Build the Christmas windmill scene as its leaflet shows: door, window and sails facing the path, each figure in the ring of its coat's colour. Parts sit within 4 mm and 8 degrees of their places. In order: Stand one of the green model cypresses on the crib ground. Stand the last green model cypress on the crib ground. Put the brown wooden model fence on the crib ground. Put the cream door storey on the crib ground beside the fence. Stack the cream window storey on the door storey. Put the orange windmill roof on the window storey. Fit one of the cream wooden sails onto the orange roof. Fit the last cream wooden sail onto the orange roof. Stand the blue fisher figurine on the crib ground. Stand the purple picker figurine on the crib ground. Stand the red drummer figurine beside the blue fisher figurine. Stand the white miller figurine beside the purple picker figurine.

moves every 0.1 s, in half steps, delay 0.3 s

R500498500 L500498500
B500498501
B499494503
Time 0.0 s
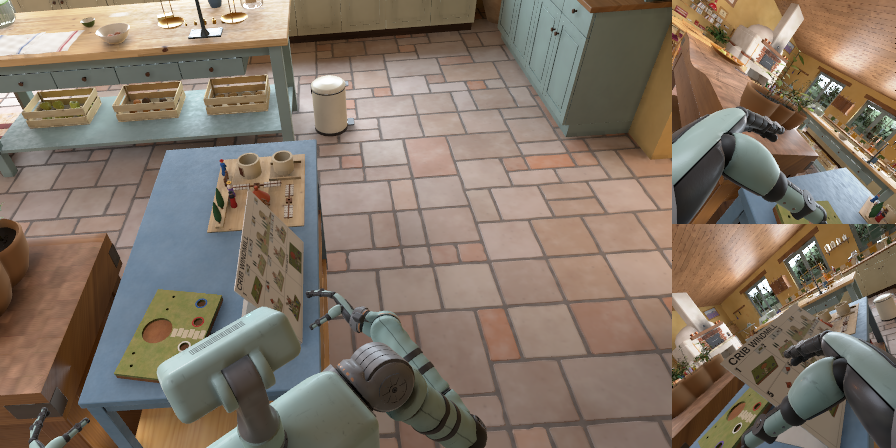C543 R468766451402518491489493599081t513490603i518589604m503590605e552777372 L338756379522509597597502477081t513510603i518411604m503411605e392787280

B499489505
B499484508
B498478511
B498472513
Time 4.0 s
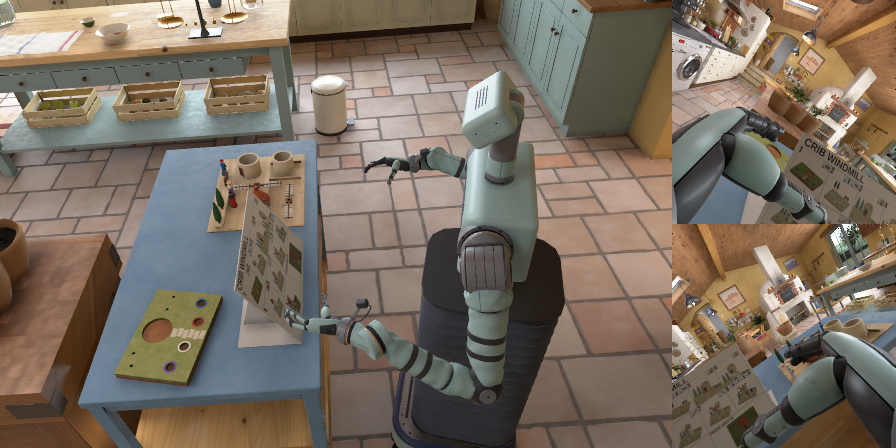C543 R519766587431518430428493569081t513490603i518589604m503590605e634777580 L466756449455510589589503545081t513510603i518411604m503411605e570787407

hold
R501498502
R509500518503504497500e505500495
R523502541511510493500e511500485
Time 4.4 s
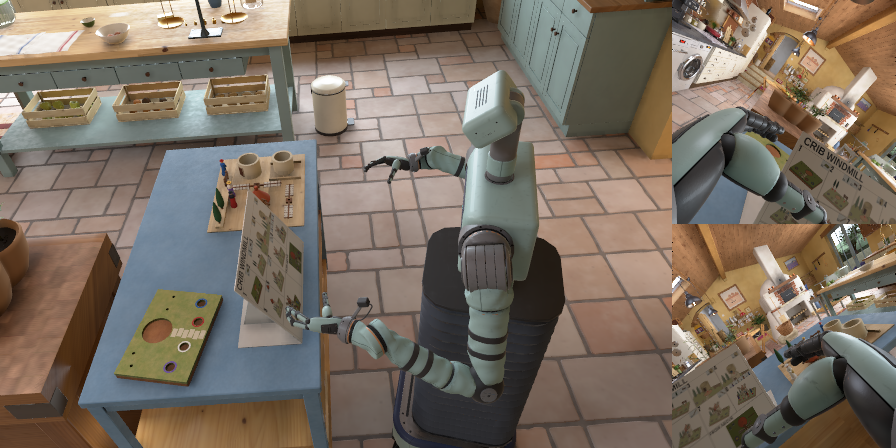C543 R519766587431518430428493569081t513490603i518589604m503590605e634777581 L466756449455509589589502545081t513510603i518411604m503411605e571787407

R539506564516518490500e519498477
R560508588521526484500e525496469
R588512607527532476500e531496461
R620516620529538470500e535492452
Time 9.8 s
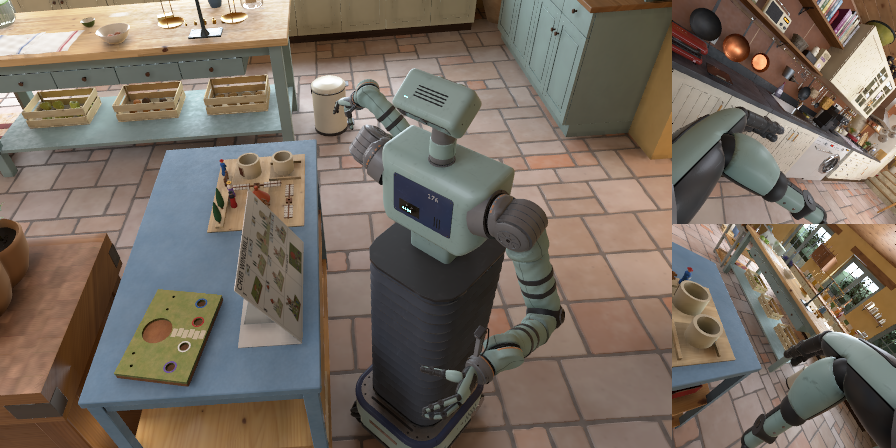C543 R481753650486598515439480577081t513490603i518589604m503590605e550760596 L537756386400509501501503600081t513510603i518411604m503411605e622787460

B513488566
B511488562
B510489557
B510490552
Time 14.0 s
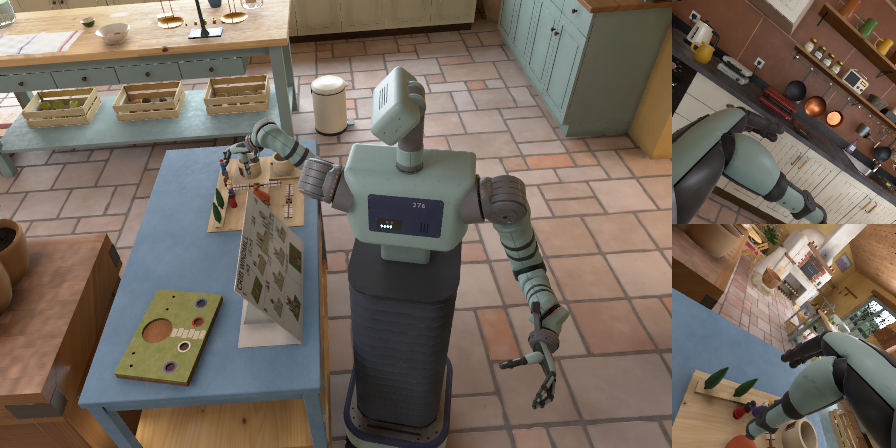C543 R402757596480598508411478540075t513497605i518582606m503585605e487766576 L582756389412509453453503588081t513510603i518411604m503411605e621787495

R498488498e547434536 L500488498e518484501
R498474498e577368562 L500472498e530462500
R504464500e567358553 L502466498e528452502
R506470500e536412525 L502474498e520458502
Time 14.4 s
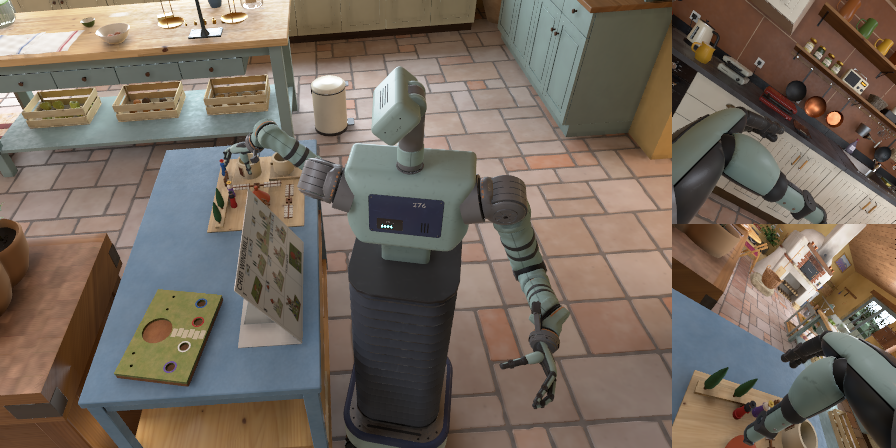C543 R402757595479598508411478540077t513494605i518583606m503585605e492760580 L582756389412509453453502588081t513510603i518411604m503411605e623786495

R502484498e511470507 Le514478503
Re502494502
hold
hold
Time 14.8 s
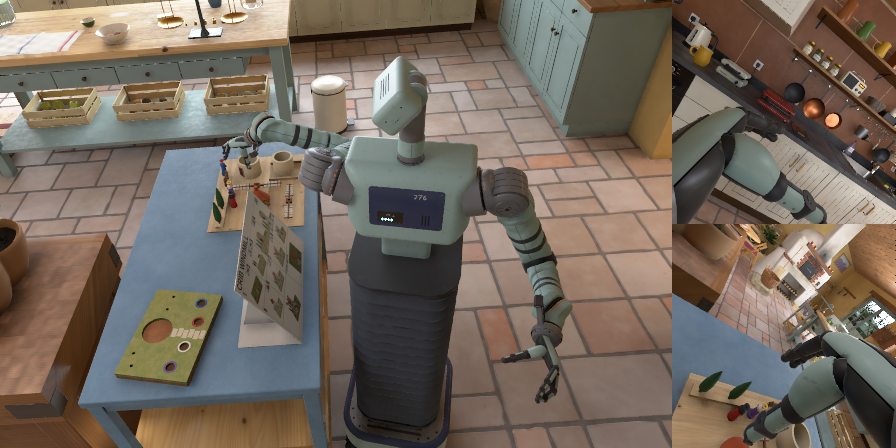C543 R403751596479598508411478540077t513494605i518583606m503585605e500741586 L582750390412509453453503588081t513510603i518411604m503411605e627778495

hold
R494510502t500501500i500503499m500498500e491524491
R485526509502496502500t500504500i500500499m500495500e480552478
R473542516502492506500t500504500i500500499e471576462
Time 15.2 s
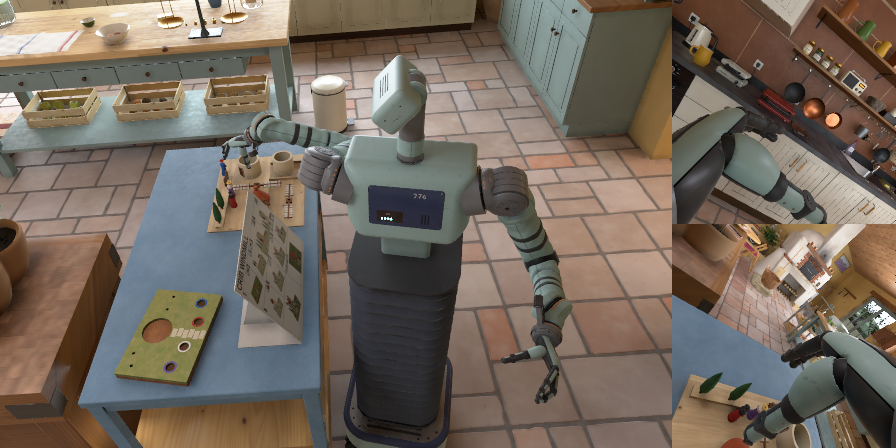C543 R402751596479598508411478540077t513494605i518583606m503585605e501740587 L582750389412509453453502588081t513510603i518411604m503411605e628778494

R466556521505490508500t500504500i500498499m500495500e462586451
R456566526505488508500t500504500i500496499m500495500e453584446
R450570532505486510500i500496498m500495500e454560458
R449568534504484506500t500504500i500505499m500495500e458530479
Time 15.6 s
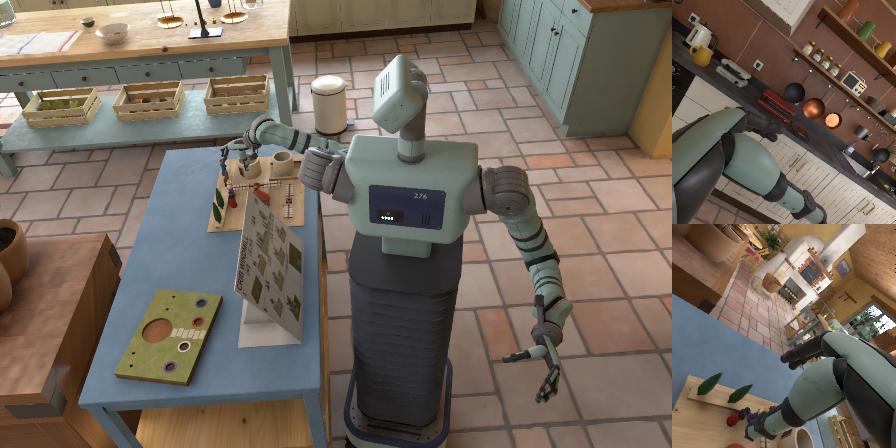C543 R398758599476597508410475536070t513498605i518580607m504581605e494755579 L582750390412509453453502588081t513510603i518411604m503411605e628778495

R447564538504484502500t500506500i500512498m500495500
R443560541502486496500t500503500m500495500
R443558543499486490500t500503500m500495500
R447552540499488490500t500503500m500496500
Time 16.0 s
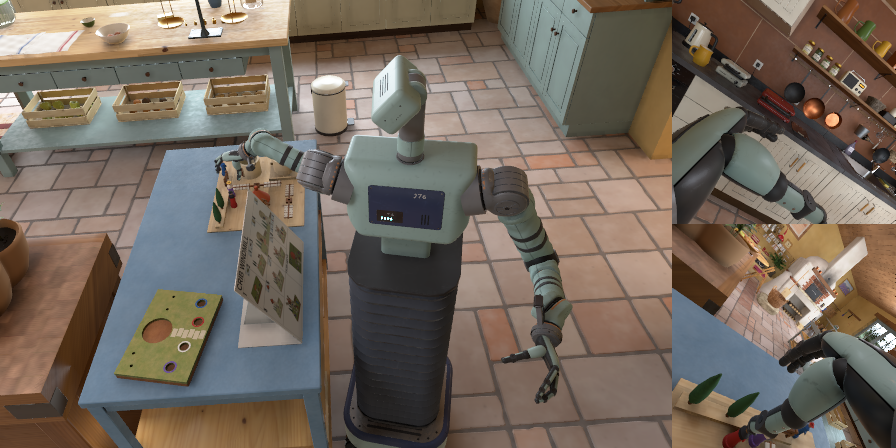C543 R389772605471596507408470526062t513501605i517577606m504576605e486763574 L582750389412509453453502588081t513510603i518411604m503411605e628777495

R455546536501494490500
R470534527502498494500t500503500
R483522515502500498500t500503500
R495510506
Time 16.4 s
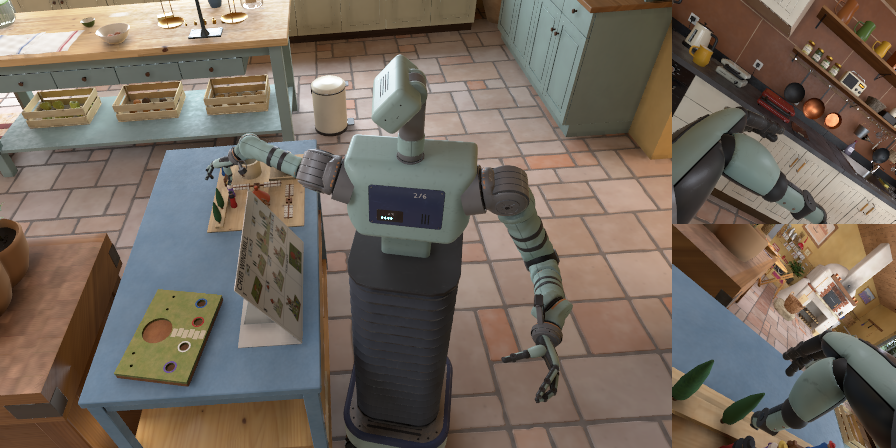C543 R375787616477597503404477515060t513506605i517586605m504570605e469759579 L582750390412509453453503588081t513510603i518411604m503411605e628777495

Rt500506499i500495501m500497499
Rt500500499i500499500m500499500
Rt499500500i500494500m500501500
Rt500498500i500494499m500501500
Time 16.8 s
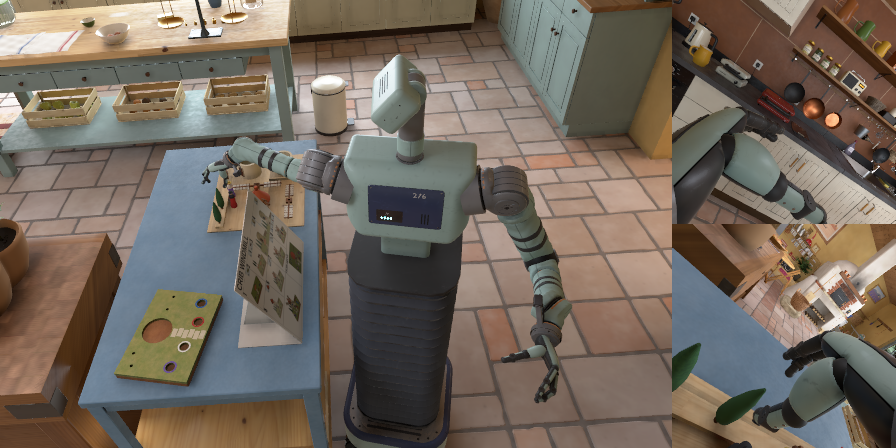C543 R372792619479598503403479514056t513509605i517586605m504569605e466758579 L582750389412509453453503588081t513510603i518411604m503411605e628777495

Rm500501500
Ri501493499
Rt500505500i501500500m500498500
Rt501519497i500492500m500494499
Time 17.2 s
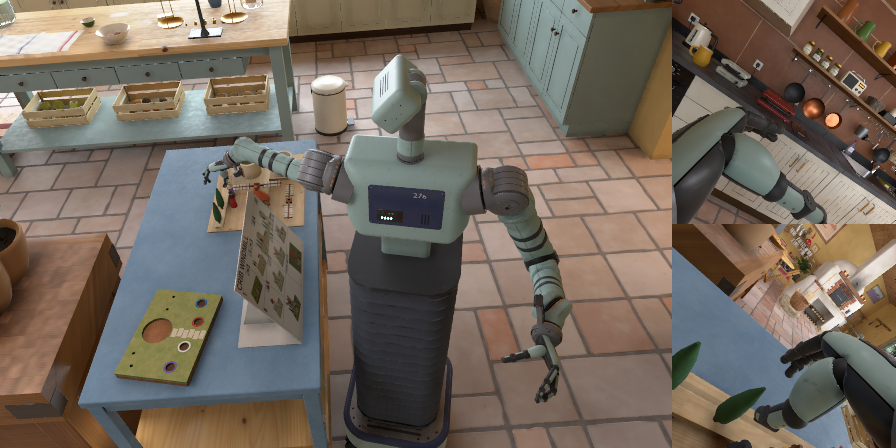C543 R372792620479598503403479515051t513510604i517577606m504568605e466758579 L582750390412509453453503588081t513510603i518411604m503411605e628777495

R500508496t500499500i500497500m500501500
R498520494t500495500m500502500e493512489
R498534494t499491501i500497500m500502501e491516485
R500546494t500495501i500499500m500501501e491516485
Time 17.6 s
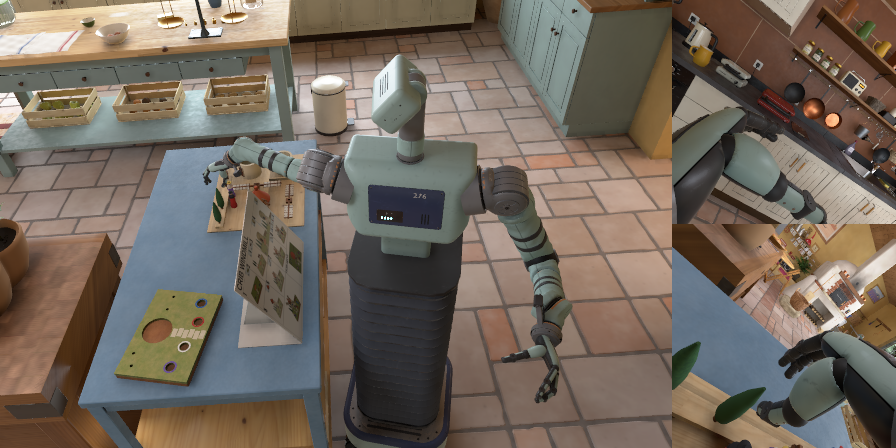C543 R372793619479598503403479515035t513520603i518570606m504565605e466758578 L582750390412509453453502588081t513510603i518411604m503411605e628777495

R500550494t500498500m500501500e489514485
R500546498m500501500e489510487
R500534498e489508491
R502522498
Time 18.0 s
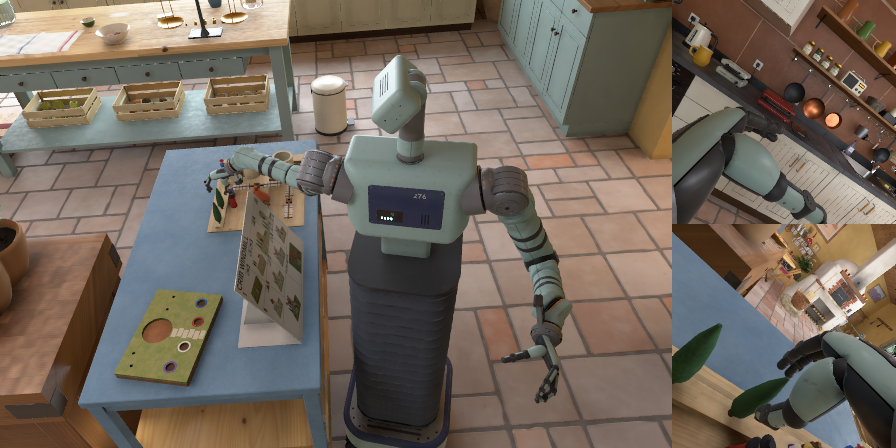C543 R372803619479598503403479514046t513510605i518569606m504568606e464762575 L582750389412509453453503588081t513510603i518411604m503411605e628777495

R502512498
hold
hold
R500496498t500502500i500498500m500498500
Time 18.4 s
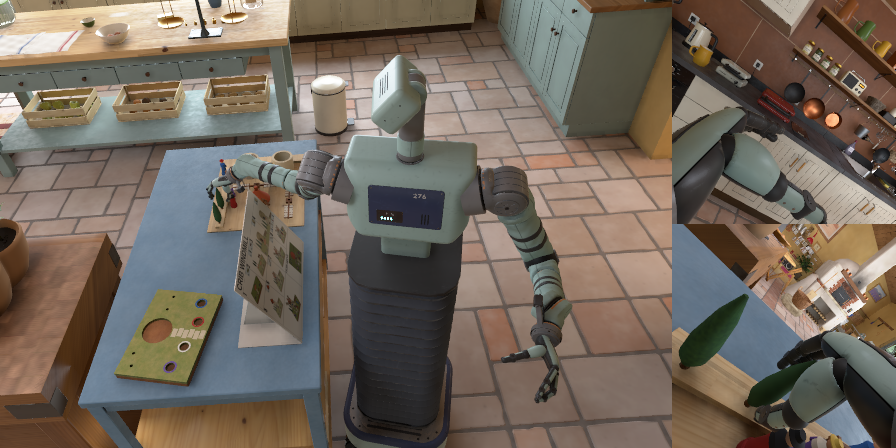C543 R372809619479598503403479514047t513510604i518569606m504569605e462763574 L582750390412509453453503588081t513510603i518411604m503411605e628778495

Rt500505500i500495500m500495500
Rm500495500
Rt500505500i500495500m500495500
Rt500504500i500494500m500495500
Rt500504500i500494500m500495500
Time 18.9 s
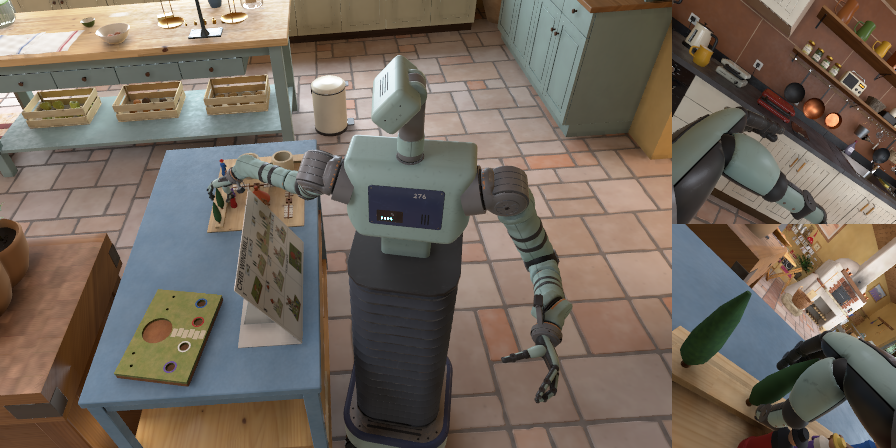C543 R372810619479598503403479515042t513512604i518566606m504566605e462763573 L582750390412509453453503588081t513510603i518411604m503411605e628778495

Rt500504500i500494500m500495500
Rt500504500i500494500m500495500
Rt500504500i500494500m500495500
Rt500504500i500494500m500495500
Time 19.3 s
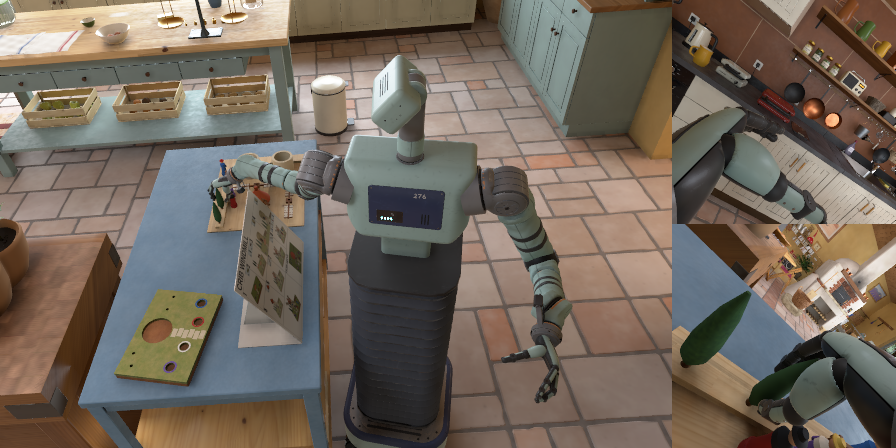C543 R372809619479598503403479515029t513517604i518559606m504559605e462763573 L582750390412509453453503588081t513510603i518411604m503411605e628778495

Rt500499500i500498500m500495500
Ri500499499m500495500
Rt500504499i500495498m500499499
Rt501510498i500493498
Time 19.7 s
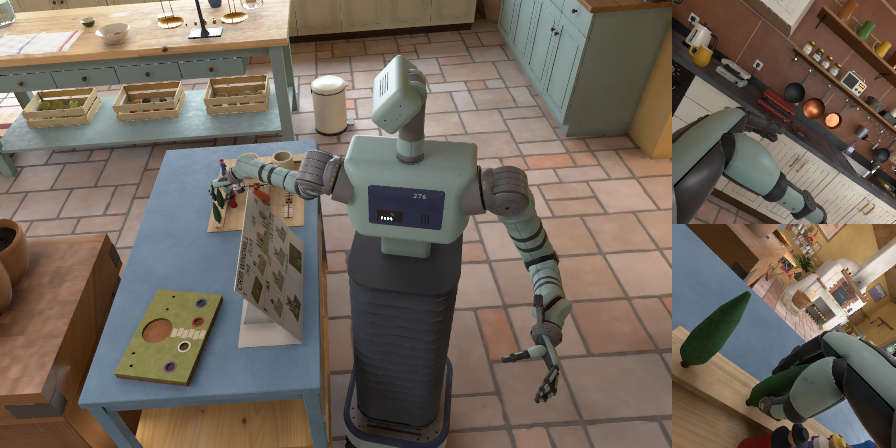C543 R372809619479598503403479515023t513519605i518555606m504555606e462763573 L582750390412509453453503588081t513510603i518411604m503411605e628778495

Rt501512498m500500499
Rt501510498
Rm500498499
Ri499493498
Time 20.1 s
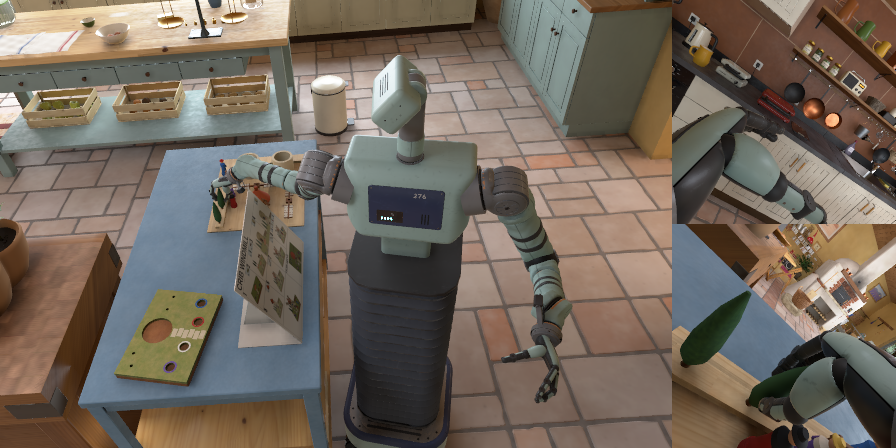C543 R372810619479598503403479515022t513519604i518553605m504553605e462763573 L582750390412509453453503588081t513510603i518411604m503411605e628778495

hold
Rt500509498i499492498
R500482498
R500464496t501510498
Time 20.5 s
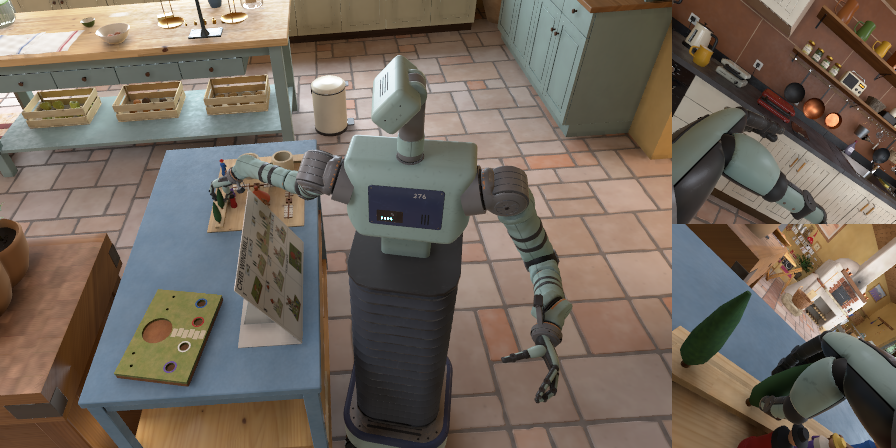C543 R372810619479598503403479515021t513520604i518554606m504554605e462763573 L582750390412509453453503588081t513510603i518411604m503411605e628778495

R501444486
R500428472
R499414460t501512497i499491497m500497499e523496508
R496406450500498502500e519494509
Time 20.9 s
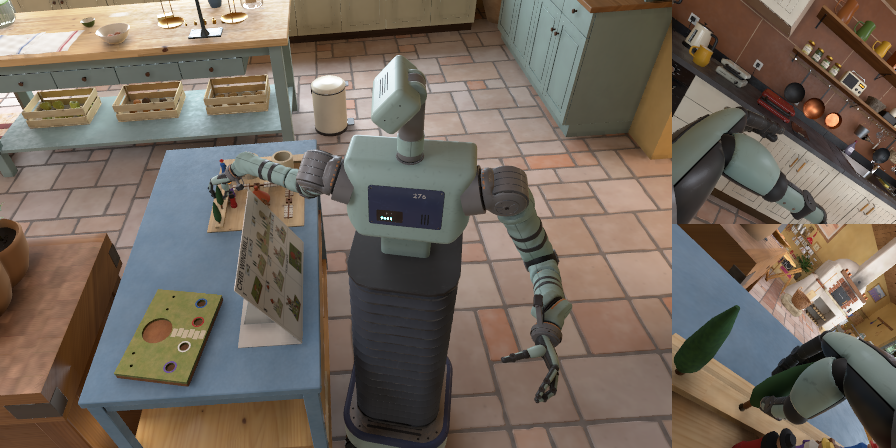C543 R372804618479598503403479515021t512520604i518554606m504554605e463762574 L582750390412509453453503588081t513510603i518411604m503411605e628778495

R496404446500498504500e515490511
R495404442e507486513
R493404440498498502500e499482516
R493406438498498504500
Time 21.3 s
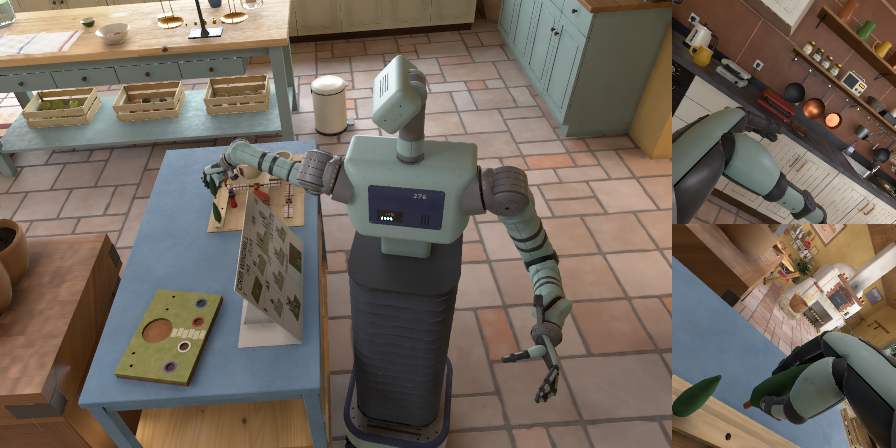C543 R371785609478597504404478514021t512520604i517553606m503553605e468761576 L582750389412509453453502588081t513510603i518411604m503411605e628778494

R491408435498498504500
R490410431500496504500
R490412429500496504500e475470518
R488414427498496504500e467468517
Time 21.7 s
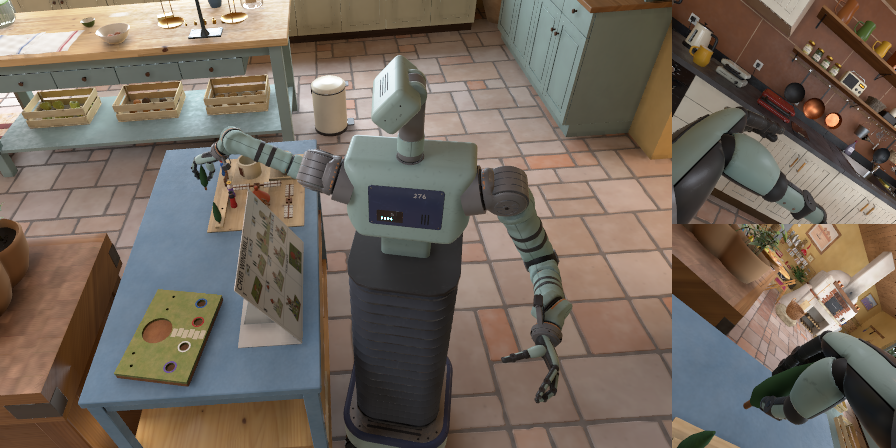C543 R370765596475597504404475514021t512520604i517553606m503553605e469758580 L582750390412509453453503588081t513510603i518411604m503411605e628778495

R488418425498494504500e461464515
R486422421500494502500e446476500
R485424419500494502500e437476495
R483430415500494502500e437470495
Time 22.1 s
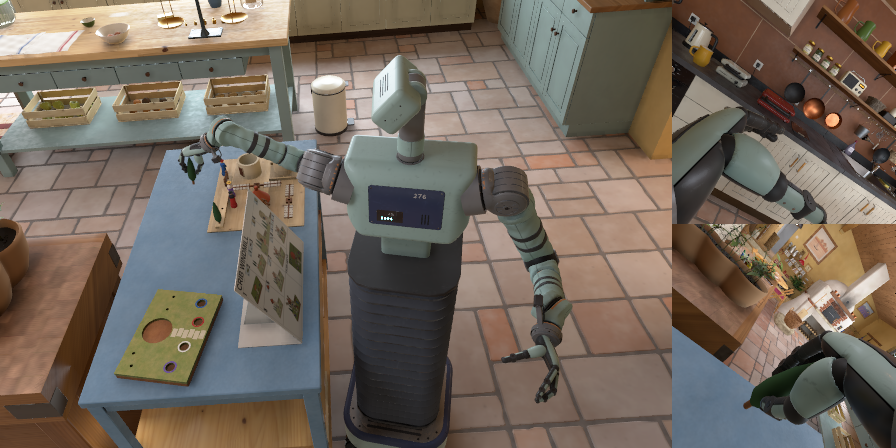C543 R367746581472596503405472511021t512520604i517553606m503553605e463751584 L582750390412509453453502588081t513510603i518411604m503411605e628778495

R483436411500494502500e428476484
R483438409500494502500e430466484
R480444405500494502500e435452487
R478452401500494502500e432454477
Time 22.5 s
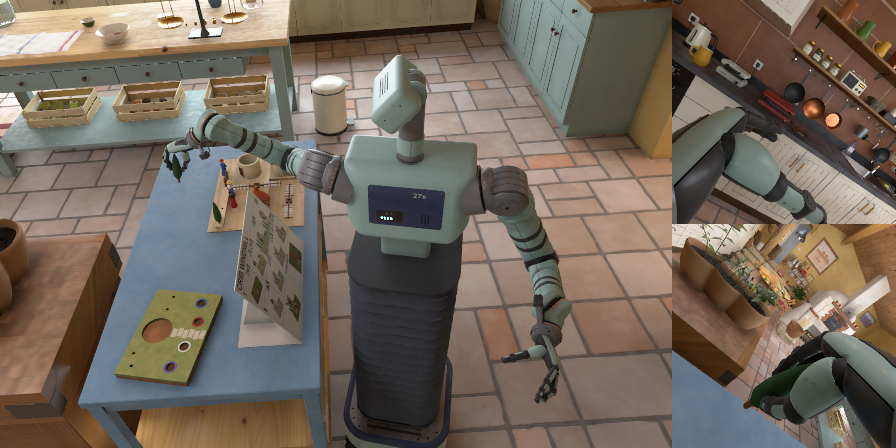C543 R363728560470595502405470506021t512520604i517553606m503553605e446743583 L582750390412509453453503588081t513510603i518411604m503411605e628777495

R478464397500492500500e426474458
R475472396500492500500e430472454
R473486394498494500500e443464461
R473498394498494498500e446464456
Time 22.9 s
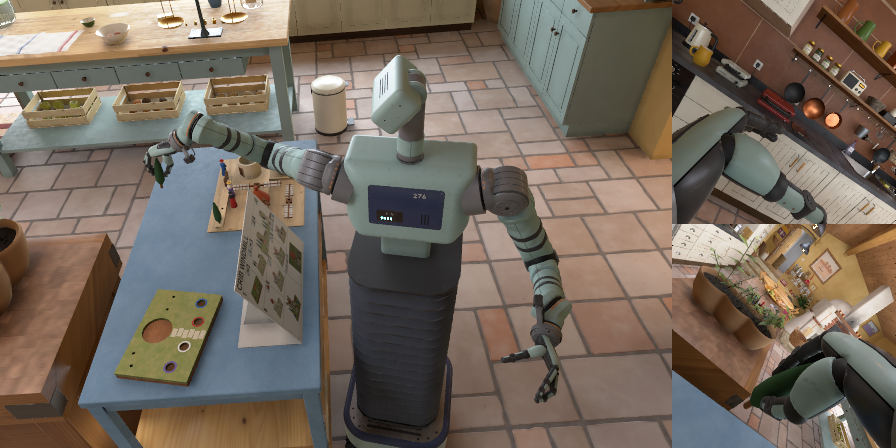C543 R358718538470595501405470501021t512520604i517553606m503553605e430734577 L582750390412509453453503588081t513510603i518411604m503411605e628777495

R471510396500494498500
R472522398500492498500
R472536404500492496500
R472546408500494496500
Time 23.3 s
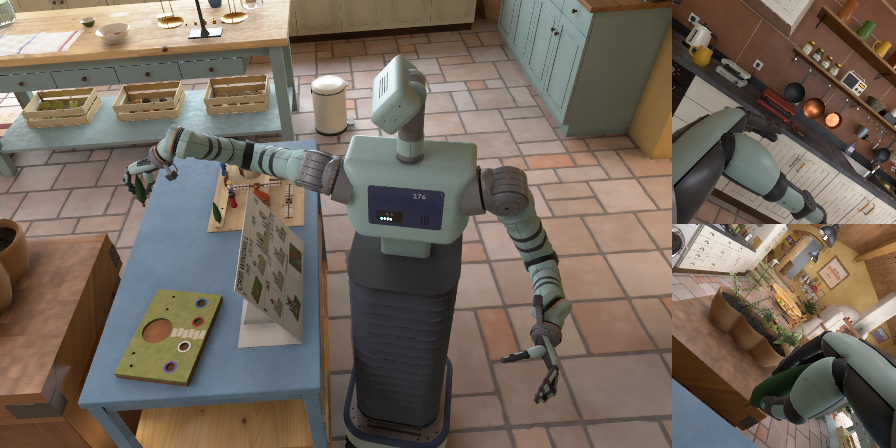C543 R352718518471596500404471498021t512520604i517553606m503553605e420728570 L582750389412510453453503588081t513510603i518411604m503411605e628778495

R475556414498494496500
R475564418498492496500
R476570424500492496500
R476576430500494494500
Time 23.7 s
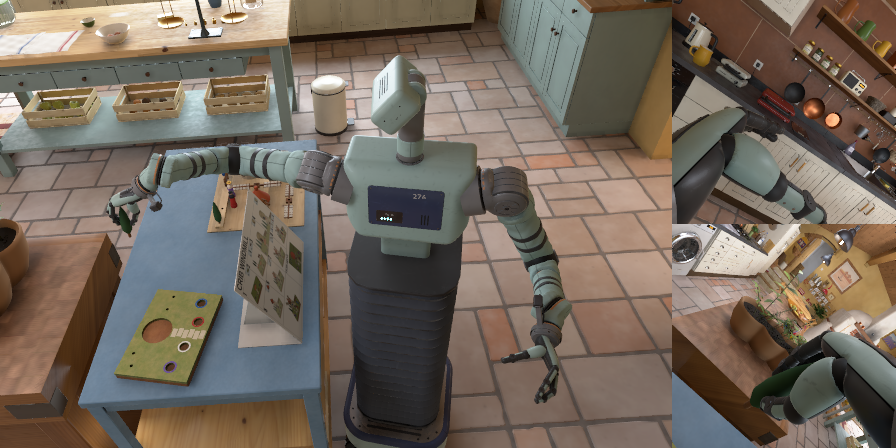C543 R344729494475597499403475493021t512520604i517553606m503553605e410722557 L582750389412510453453502588081t513510603i518411604m503411605e628778495

R479582436498494494500
R481586439498494496500
R481590445498494496500
R482594449500494496500
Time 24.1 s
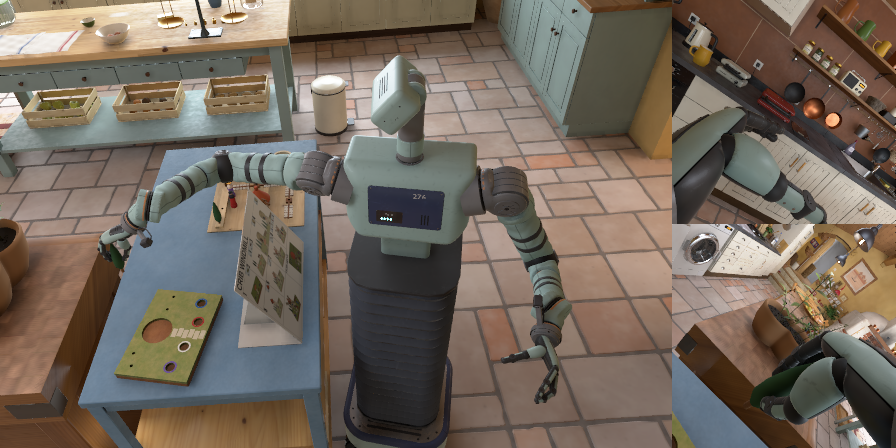C543 R339744480479598499403479489021t512520604i517553606m503553605e406721549 L581750389412510453453502588081t513510603i518411604m503411605e628778495

R484596453500494496500
R487598459498496496500
R489600463498496496500
R491602467
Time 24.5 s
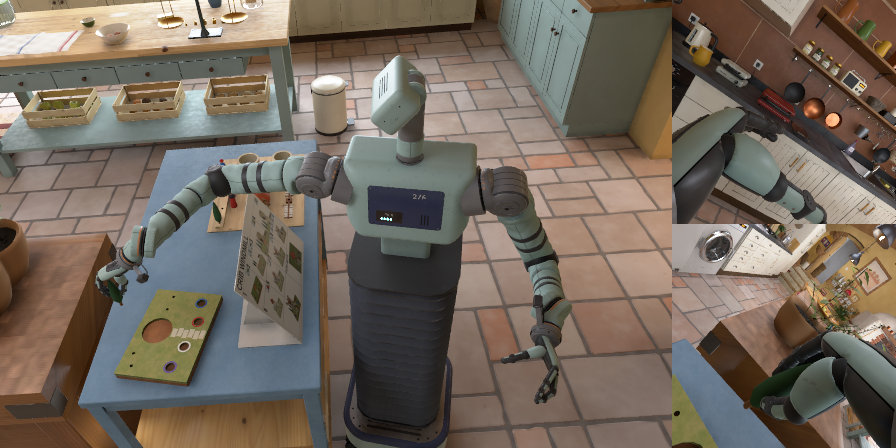C543 R334767467483598499403483486021t512520604i517553606m503553605e403728535 L581750389412510453453502588081t513510603i518411604m503411605e628778495

R494598474498496498500
R499590482
R501568490500496500500
R504544496
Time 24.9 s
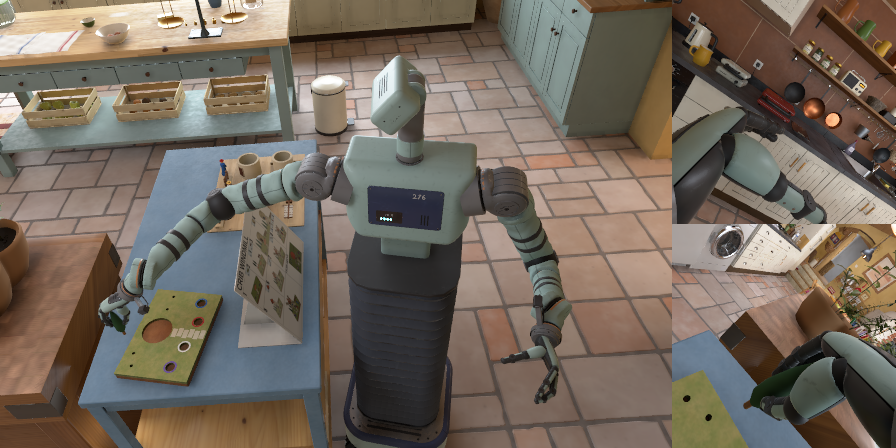C543 R331787461485599498402485484021t512520604i517553606m503553605e404737526 L581750389412510453453502588081t513510603i518411604m503411605e628778495

R506522500
hold
hold
R502498500
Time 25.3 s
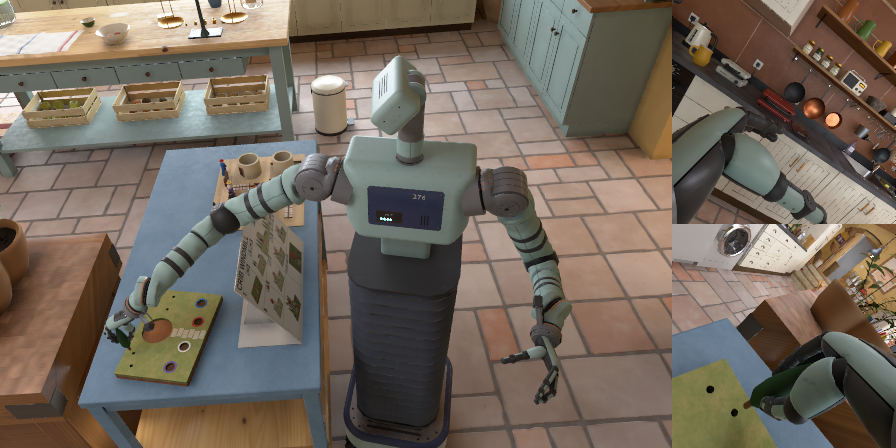C543 R330801459486599498403485482021t512520604i517553606m503553605e407745519 L581750389412510453453502588081t513510603i518411604m503411605e628778495

hold
hold
R504500502498500500500
R504504504
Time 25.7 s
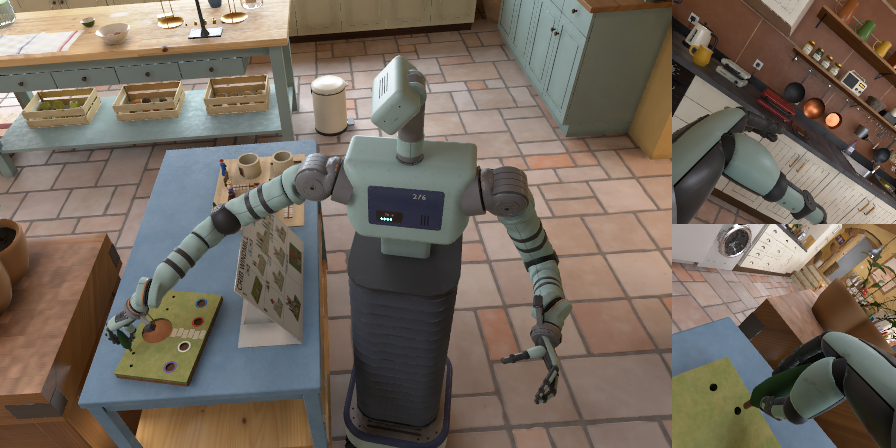C543 R331801459486599498403485482021t512520604i517553606m503553605e407745519 L582750389412510453453502588081t513510603i518411604m503411605e628778495

R504506502498500500500
R504506502496500498500
R504508502
R504510502
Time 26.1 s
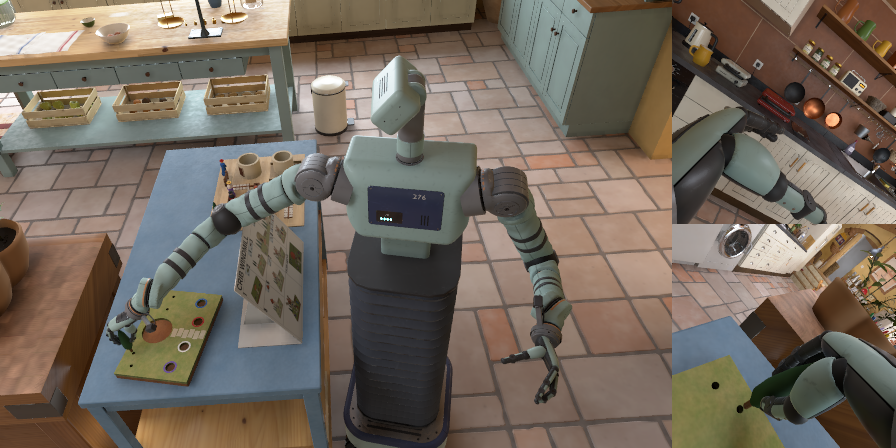C543 R331803459486599497403485482021t512520604i517553606m503553605e408746519 L581750389412510453453502588081t513510603i518411604m503411605e628778495

R502510500
R502510500
R502506500
hold
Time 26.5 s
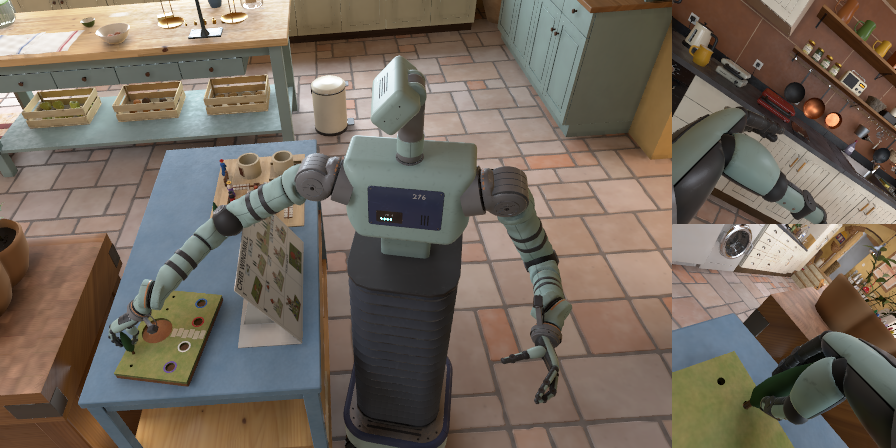C543 R331806459486599495403486483021t512520604i517553606m503553605e408747519 L581750389412510453453502588081t513510603i518411604m503411605e628778495

hold
hold
hold
hold
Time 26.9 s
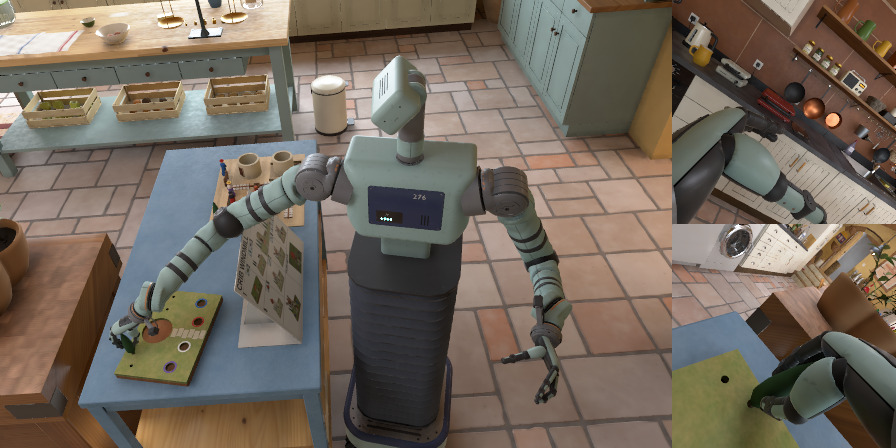C543 R331807459486599495403486483021t512520604i517553606m503553605e408748518 L582750389412510453453502588081t513510603i518411604m503411605e628778495

Rt501507499i500495499m500499500
Rt500501500i500499500m500499500
Rt500499500i500501500m500501500
Rt500499500i500501500m500502500
Rt500498500i500502500m500503500
Rt500498500i500503500m500503500
Rt500493500i500511499m500509500
Rt500492500i500512499m500511500
Rt501494500
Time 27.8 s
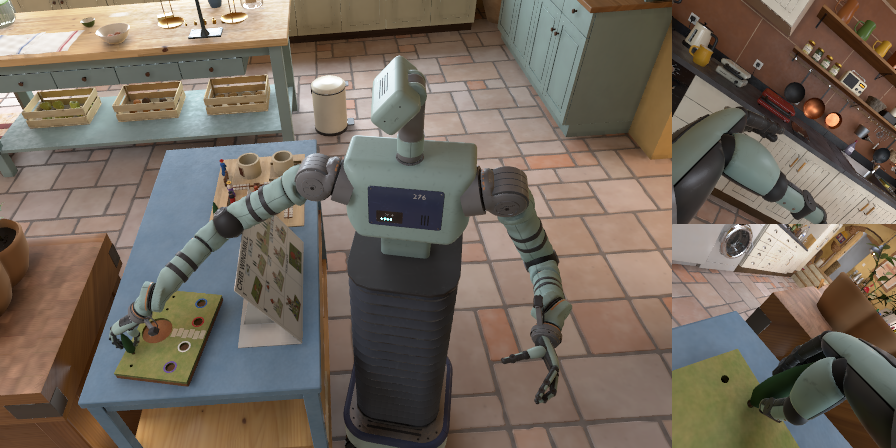C543 R331807459486599495403486483025t512518604i518555606m503555605e408748518 L582750389412510453453502588081t513510603i518411604m503411605e628778495

Rt501498500i500504500
hold
hold
hold
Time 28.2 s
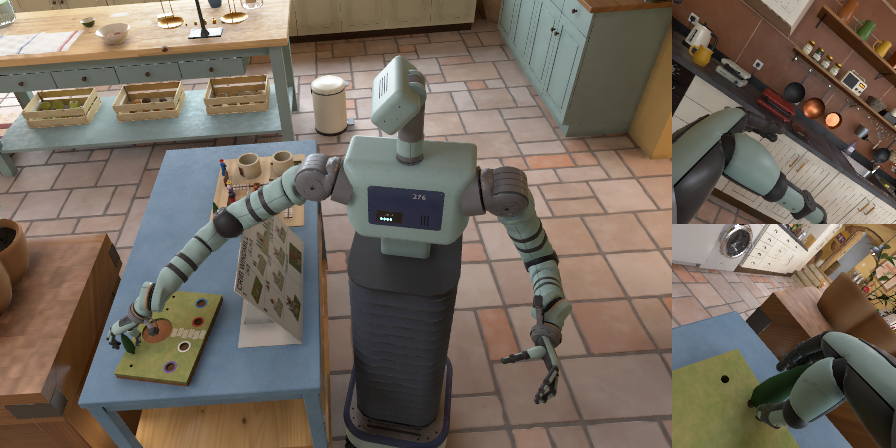C543 R331807459486599495403486483043t512511604i518567605m503566605e408748518 L581750389412510453453502588081t513510603i518411604m503411605e628778495

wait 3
R504494502
R506494503
hold
hold
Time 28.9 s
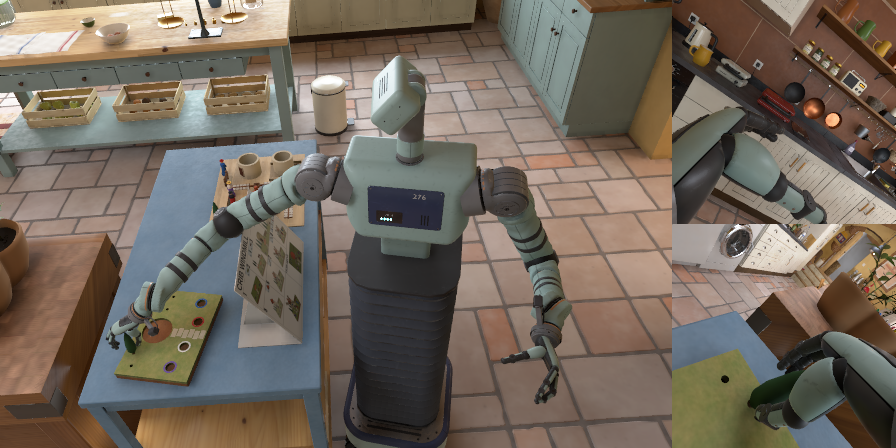C543 R331807459486599495403486483044t513511604i518568605m503567605e408748519 L581750389412510453453502588081t513510603i518411604m503411605e628778495

R506496500
R510496501t500504500i500497500m500497500
R508496501t500506500i500495500m500495500
R504496502t500506500
